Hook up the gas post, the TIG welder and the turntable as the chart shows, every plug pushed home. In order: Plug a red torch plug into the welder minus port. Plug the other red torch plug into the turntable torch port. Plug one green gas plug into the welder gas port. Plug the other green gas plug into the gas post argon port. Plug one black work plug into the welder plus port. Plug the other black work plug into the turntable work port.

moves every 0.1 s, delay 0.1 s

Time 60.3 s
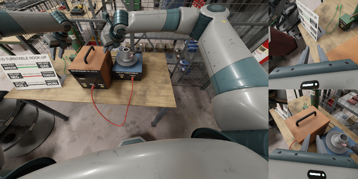C555 R453589391450574544573510567027e570535350 L366596383436577498539535585035e375525307 E491555

B513528495
B515533495
B517537494
B518541493
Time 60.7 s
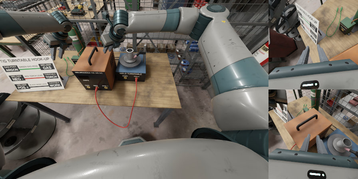C555 R453589391450574544573510567027e571535350 L366597383436577498539535585035e375525307 E491555

B520545493
B522548492
B524552491
B526556491
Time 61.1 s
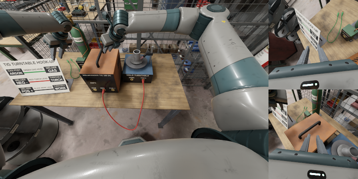C555 R453589391450574544573510567027e571535350 L366597383437577498540534585035e376525307 E491555

B527558490
B528560490
B529563490
B530565489
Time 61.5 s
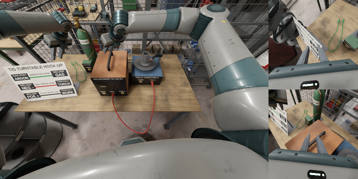C555 R453589391450575544573510567027e571535350 L366597383437577498540535585035e376525307 E491555

B531566489
B531567489
B531568489
B531568488
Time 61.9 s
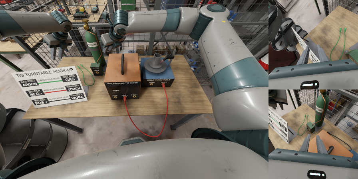C555 R453589391450575544573510567027e571535350 L366597383437577498540534585035e376525307 E491555

B531567489
B531566489
B530565489
B530564489
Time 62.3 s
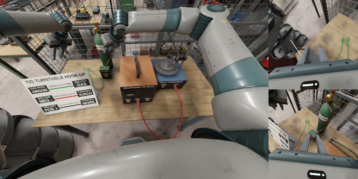C555 R453589391450575544573510567027e571535350 L366597383437577498540534585035e376525307 E491555

B529563490
B528560490
B526557490
B525554491
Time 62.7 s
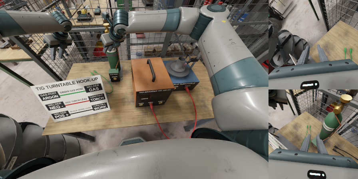C555 R453589391450575544574510567027e572535350 L366597383437577498540534585035e376525307 E491555

R503498499 B523551492
B522547492
B520544492
B518540493
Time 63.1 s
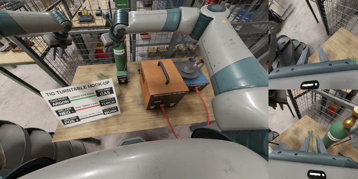C555 R453589391450575544574510567027e572535350 L366597383437577498540534585035e376525307 E491555

B516535495
B514530496
B511525496
B509520496
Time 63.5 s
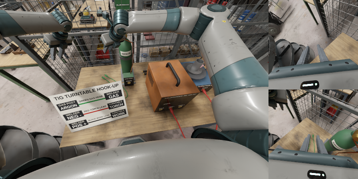C555 R453589391450575544573510567027e572535349 L366597383437577498540534585035e377525307 E491555

B507515497
B505510498
B502505499
hold
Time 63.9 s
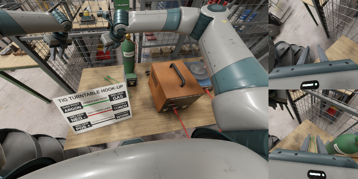C555 R453589391450575544574510567027e572535350 L366597383437577498540534585035e377525307 E491555

hold
hold
hold
hold
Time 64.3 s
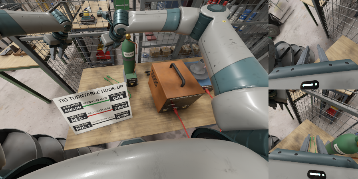C555 R453588391450574544573510567027e571535350 L366597383437577498540534585035e376525307 E491555

R498509501 L504504501
R496520502500500499500 L509508502
R493535504500501498500 L514515504501501500500
R490546506500501497500 L517520506
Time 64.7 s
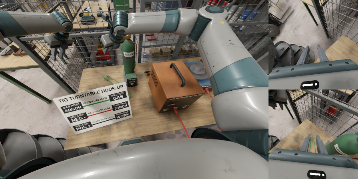C555 R452591392450575544574509567027e570536350 L367598383437577498540534585035e377526308 E491555

R488555507500501497500 L520524507502501499500
R487558507500501497500 L521524507502501499500
R488559507500502497500 L522523505502501499500
R489560506501502497500 L522521504
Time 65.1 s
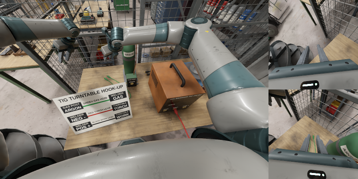C555 R448609394453577544575507566027e563546351 L373606386437578500541533585035e380530311 E491555

R490561506501501497500 L523520502501501499500
R490561506501501497500 L523519502501501499500
R491561508500501497500 L522518502502501499500e513510510
R492560508501502497500 L522519502
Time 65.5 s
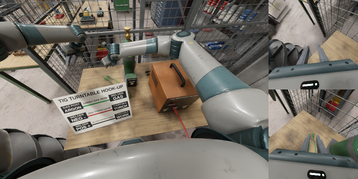C555 R444630397457578545576504565027e555558351 L380613387438578502542531585035e383534314 E491555

R493559509501502497500 L522518502502501499500
R494556509 L521517501
R496548509500501498500 L519515502501501499500
R496537507 L515512502
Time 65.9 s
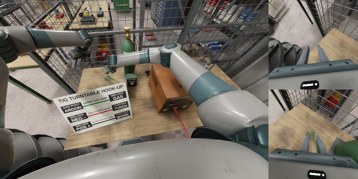C555 R441650400461580546577501564027e546571349 L387620388439579504543529585035e386537317 E491555

R498521504 L510507501
R500510501
R501501500501500500500
hold
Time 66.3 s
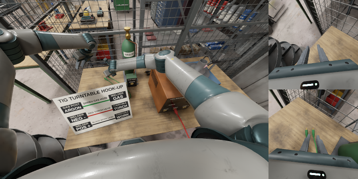C555 R440660403462580546577500563027e542577346 L391624389439579504543529585035e389540318 E491555

hold
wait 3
L501498500
hold
hold
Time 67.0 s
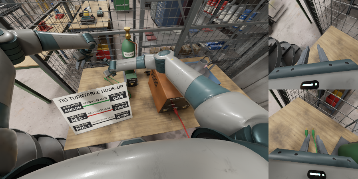C555 R440660403462580546577500563027e542577346 L391624389439579504544529585035e389540318 E491555

hold
R498506504500500500503
R494514508500499500500
R489523513
